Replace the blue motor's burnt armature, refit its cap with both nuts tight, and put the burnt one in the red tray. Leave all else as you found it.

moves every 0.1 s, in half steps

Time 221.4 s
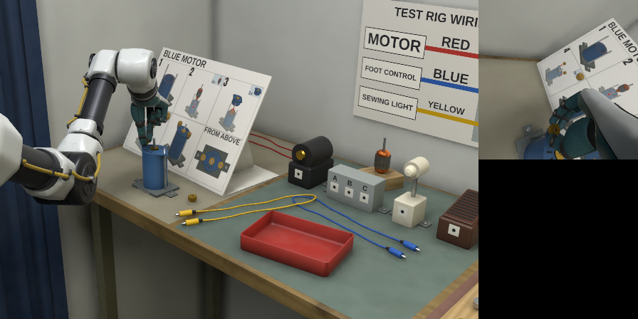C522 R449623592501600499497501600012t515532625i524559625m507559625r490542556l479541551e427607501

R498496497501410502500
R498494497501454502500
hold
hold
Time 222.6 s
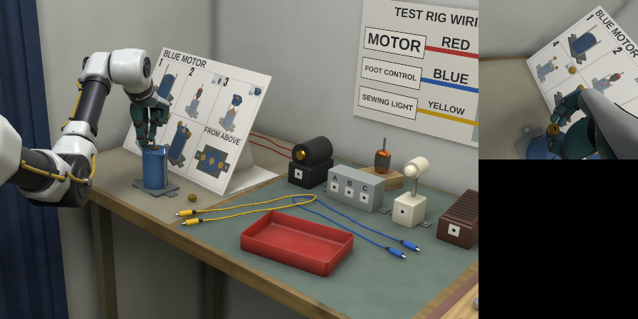C522 R450622592499600500523500597022t514527624i524564625m507565625r490543556l478541551e423609501

R496496500499628498500r500496504l500498505
R497496499499626498500t501501500r500499505
R497496499499620498500t501506500i499495500m499495500r500498509l501499508
R498496497499600498500t501506500i499494500
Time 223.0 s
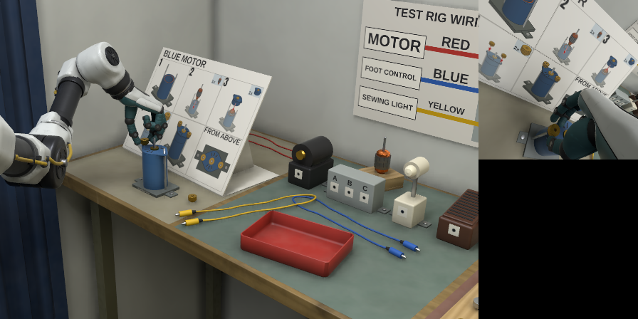C522 R449623592499600500587501550021t515529625i524564626m507565626r490541561l478539556e411602506

R496494498499576498500i500494500m500494500
R498496497499558498500t500500499i500494500m500495500
R497496499499552498500i500499500m500495500
R499496498500548500500t501506499i499497499m500498499l500500499
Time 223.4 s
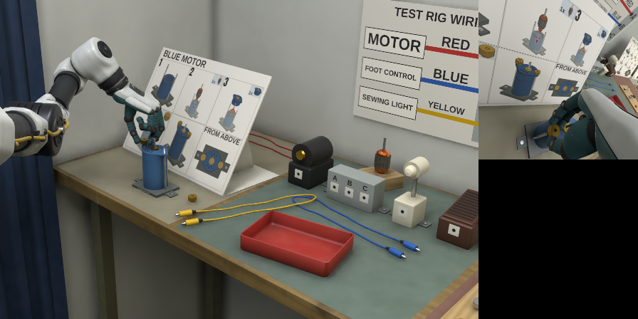C522 R449622592500600500600500504014t514529624i524559626m506559626r490540566l479539560e410589512

R496496498500534500500t502512497i499496498m500498498r500501498l500500498
R497496495500514500500t502515496i499495498m500496497r500500497l501500497
R498496497500486500500t502512497
R498496497500464500500r500500497l501501497
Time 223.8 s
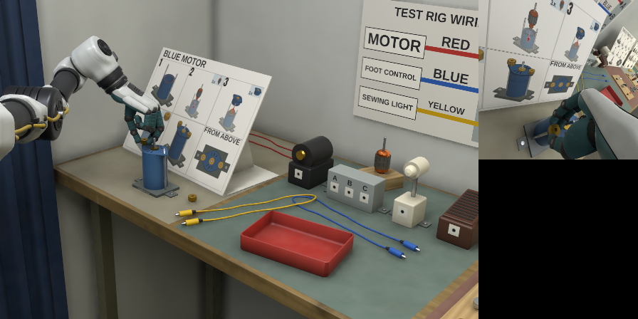C522 R449622592500600500600500499012t514532624i524559626m506560625r490540564l479539557e410582514

R500496496500452500500r500500497
R500496496502448499500l500500498
R498496497502444499500r500500497l500500498
R498496497500422500500t500512497i499494498l500500498
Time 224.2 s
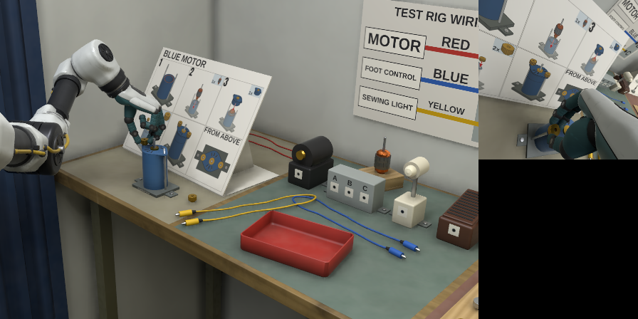C522 R449622592500600500594500534012t515532624i524559626m506559625r490540560l479540554e410597509

R498496497500400500500t500514496i499493498m499494498r500501497l500501498
R498496497500380500500r500501497l500501498
R501496497500376500500m500494497l500501498
R501496497500374500500r500501498
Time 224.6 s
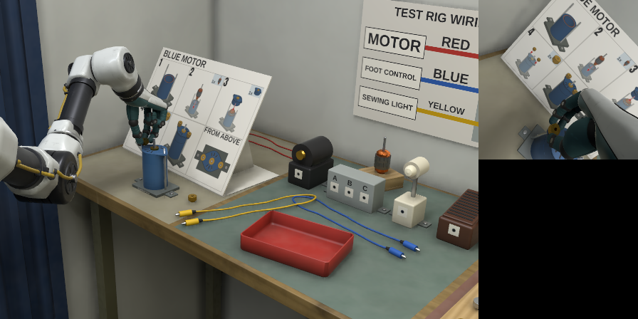C522 R449622592500600499554501584011t515533624i524560626m506559625r490541557l478541552e416608502

R499496498500372500500
R499496498500372500500
R499496498501376502500t499510497i498494498m499495498r499501499
R499496498501412502500t500504499i499498499m500498499r500501500
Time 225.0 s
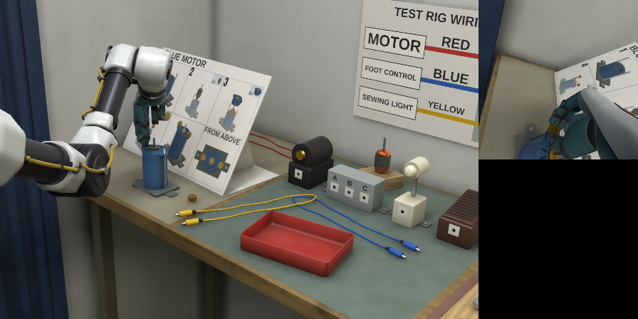C522 R449622592501600500466501594012t516532624i524560626m506559625r490542556l478541551e431605502

R499496498501462502500t500499500i500501500m500501500r500499500
R498496497500530500500t500497500i500503500m500503500r500499500
R498496497500586500500t499495500i500505500m500505500
R496498498500618500500
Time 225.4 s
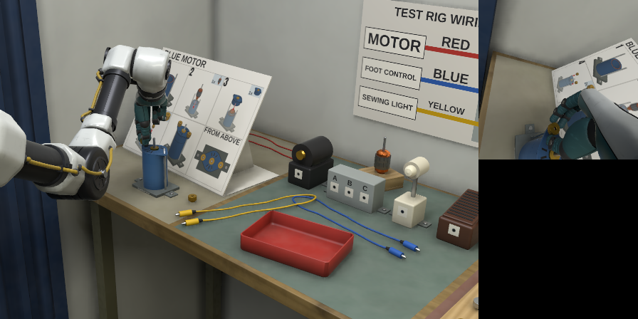C522 R450622592500600500490500600020t516529625i524564626m506563625r490541556l478541551e430606501

R496496498501628502500t500498500i500502500
R495496499500628500500i500502500r500500502l500500502
R497496499500630500500t500501500i500501500r500500505l500499503
R496496500499628498500r500499505l501497504
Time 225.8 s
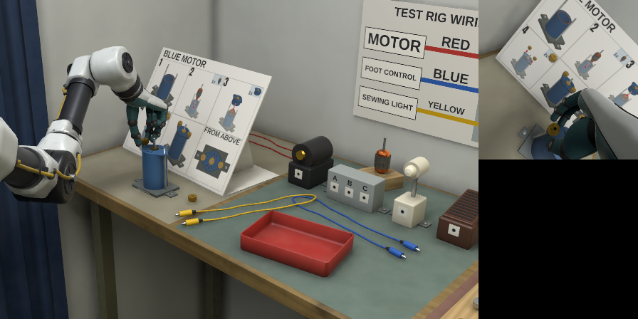C522 R449622592499600500567501575023t516528625i524566626m506565625r490541559l478540554e416608502

R497496499499624498500t499505500i500494500m500497500r500499508l501498507
R496496498499604498500t499506500i500493500m500495500
R499494498499578498500i499493499
R499496498499558498500t500500499i499493499m500495500
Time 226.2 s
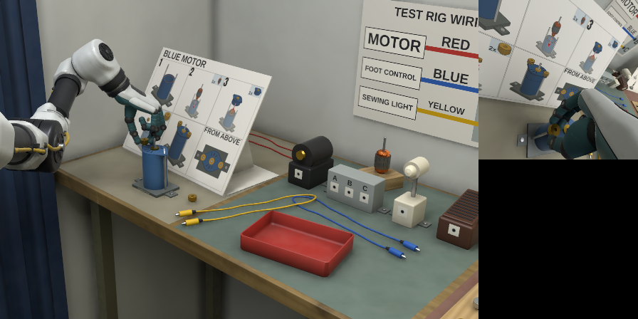C522 R449622592499600500598501521014t514531625i524560626m506561625r490540566l479539560e410596509

R499496498499552498500t501500499i500498499m500495500
R496496498499550498500t501503499m500499500
R495494496500534500500t502509498i499499499m500499499r500500499l500500499
Rt502514497i499496499m500497498r500500497l500500497
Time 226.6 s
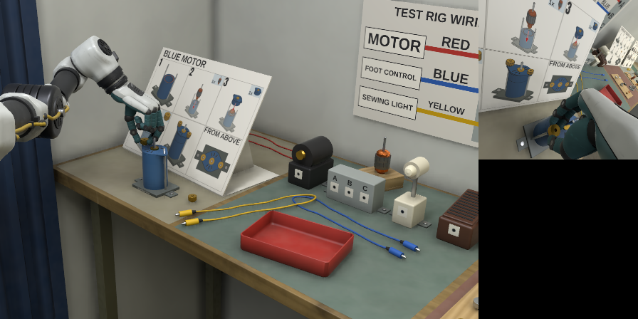C522 R449622592500600500600500494013t514531624i524559625m507560626r490540566l479539559e410581514

R498496497500488500500t502512498l501500497
R499496498500466500500t502510498m499495498r500500497
R500496496500452500500m499494497r500500497l501501497
R500496496502448499500i499495498r500500497
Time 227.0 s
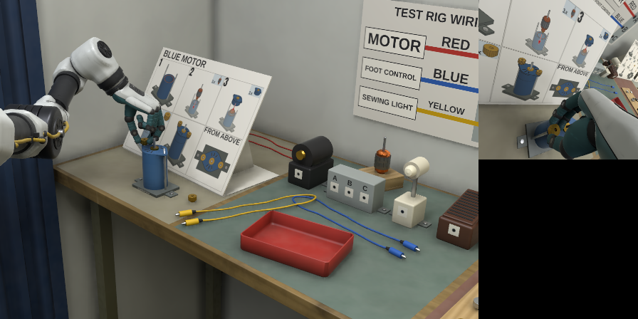C522 R449622592499600500599501516012t516532625i524559626m506559625r490540562l479539556e410590511

R498496497502446499500
R499496498500426500500t499510497m500497498r500500497l500500498
R499496498500402500500
R498496497500384500500
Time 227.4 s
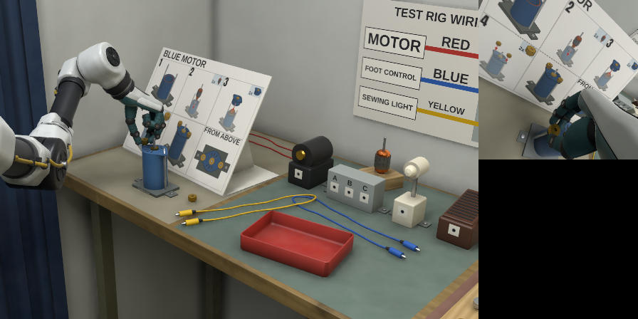C522 R449622592499600500578501563012t515532625i524559625m506559625r491540559l479540553e412603506

R498496497502376499500t499511497i499494499m500496499r500501498l500501498
R499496498500372500500t499512496i499493498m500495498
R499496498500370500500t499513496i498492498m500494498
R499496498500372500500r499501499l500501499
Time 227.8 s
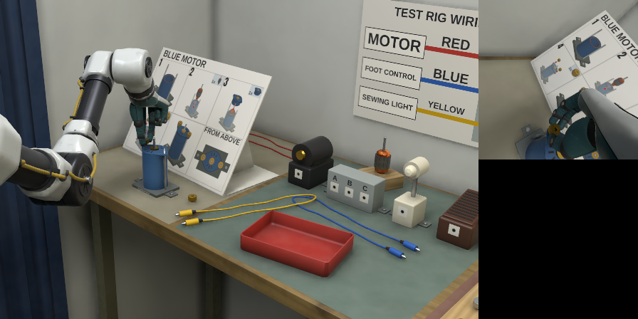C522 R449622592500600499507501600011t515533624i524559626m506560625r491541557l479541552e423609501

R499496498501376502500t499513496
R499496498501410502500r499501499
R499496498501454502500
R498496497
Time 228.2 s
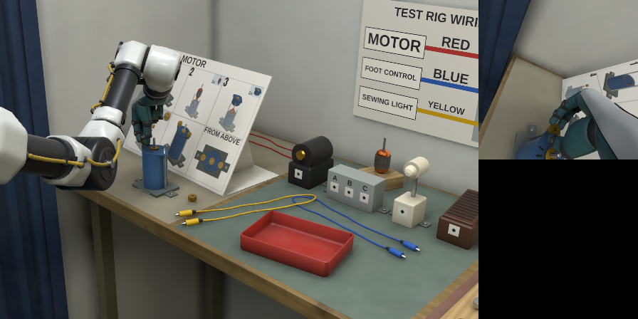C522 R449622592500600500457500590011t515533624i524559626m506559625r490542556l478541551e433602503

Ri499492497r500502499
hold
Rt499508498i499495498m500496498r500501500
Rt500501500i499500500m500499500r500499500
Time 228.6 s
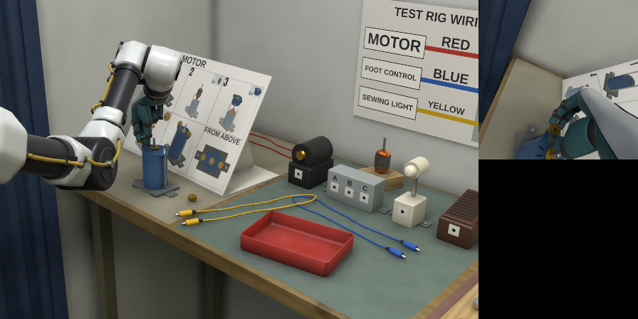C522 R449622592500600500458500591012t514532624i524559626m506560625r490543556l478541551e434602502

R499496498500516500500t500498500i499502500m500502500
R499496498500558500500t500496500i500504500m500504500r500499500
R498498497500600500500t500495500i500504500m500505500
R496498498500622500500t500497500i500503500m500503500
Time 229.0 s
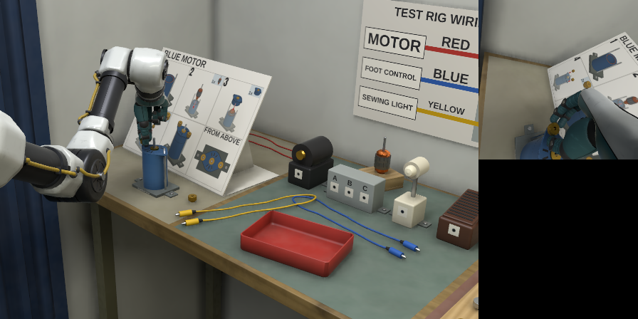C522 R450622592499600500498500600021t514528625i524564626m506564625r490542556l478541551e429607501

R495496499499628498500
R496496500499628498500i500502500r500500503l500500503
R496496500499628498500t501501500m500501500r500499503l500499503
R497496499499626498500r500499507l501498506
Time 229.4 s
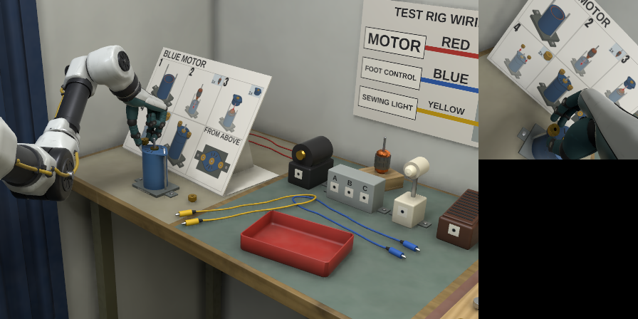C522 R449622592499600500573501568022t515528625i524566626m506565625r490541559l478541554e415607503

R496496498499616498500t501506500i500493500m500495500r500499508l501498507
R496494498501590497500t500506500
R498494497501568497500t500506500i500493500
R499496498499554498500t500500499i500492499m500494499
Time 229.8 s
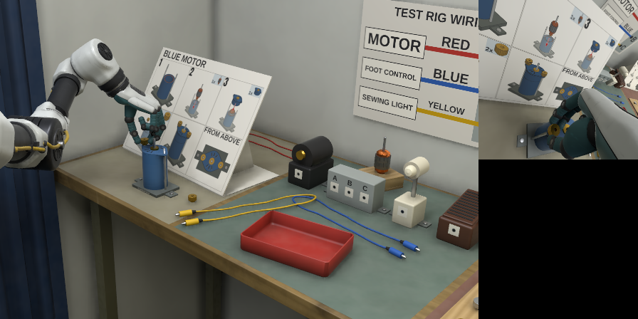C522 R449622592500600500597500523014t514531625i524560626m506561626r490540566l479539560e410595510

R499496498500552500500t501503499i500497499m500499499
R497496499500546500500t502509498i499495498m500498499r500500499l500500499
R496496498500528500500t503516496i498496498m500497498r500500497l500500497
R497496495500504500500t503513497l501500497
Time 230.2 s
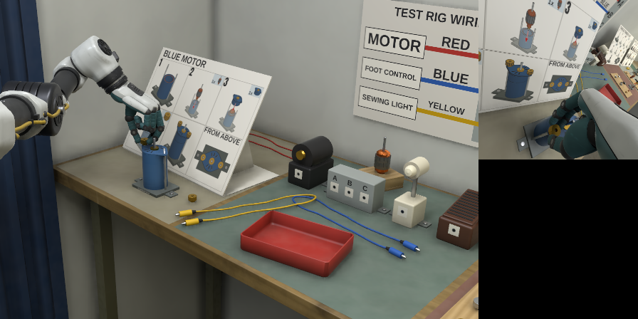C522 R449622592500600500600500493012t514532625i524558626m506560625r490540564l479539558e410580514

R498496497500478500500m500495498r500500497
R500496496500460500500i499494498r500500497l501501497
R500496496500450500500
R500496496500448500500t501511497r500500497
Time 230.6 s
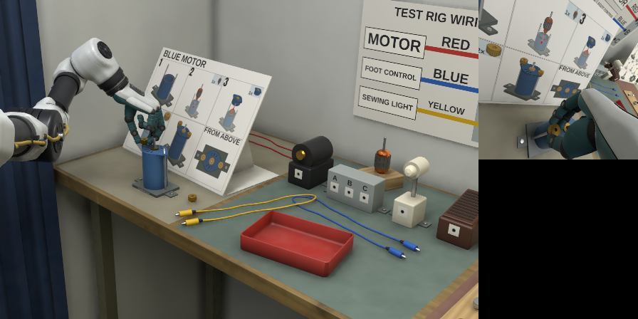C522 R449622592500600500599500514012t516532625i524559626m506559625r490540561l479540555e410592511

R498496497500440500500r500500497l500500498
R498496497500416500500t499513496l500500498
R498496497500394500500r500501497l500500498
R498496497502378499500l500501498
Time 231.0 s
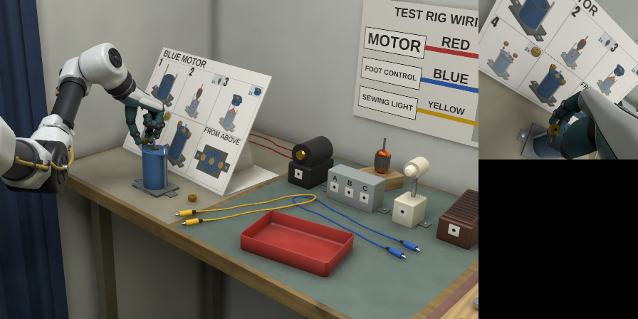C522 R449622592500600499573501569012t516532625i524559626m506559625r490541558l479540553e412604505

R499496498502374499500t499514496i498493498m499495498
R499496498500372500500i498492498r499501499
R499496498500372500500m500494498l500501499
R499496498500372500500t498514496i498492497r500501499
